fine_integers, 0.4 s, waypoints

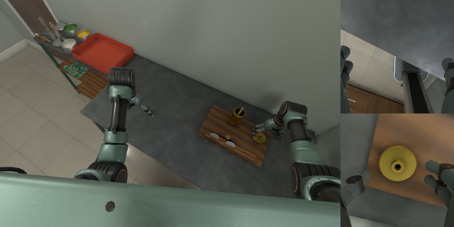R 496 -454 67, 0 0 -100, 6 100 0, 80, tips 0 -49 146, 12 48 147, -12 48 147. L 479 194 218, 0 0 -100, 0 -100 0, 126, tips 0 75 145, 12 -74 147, -12 -74 147. Base. Camera 120 4 862, 50 4 -86, 8 -100 0
49637,-45370,6725,-864,-31398,-43,7953,0,-4869,14557,1152,4803,14660,-1151,4784,14674,47917,19447,21809,-31409,-5,31,12610,0,7514,14544,1151,-7408,14653,-1151,-7408,14653,0,0,0

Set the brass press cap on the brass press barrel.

49743,-45278,3179,-862,-31412,-64,6376,0,-3963,14555,1152,3939,14658,-1151,3931,14673,47943,19445,21800,-31422,-4,45,12610,0,7515,14544,1151,-7410,14652,-1151,-7410,14652,-3,2,2
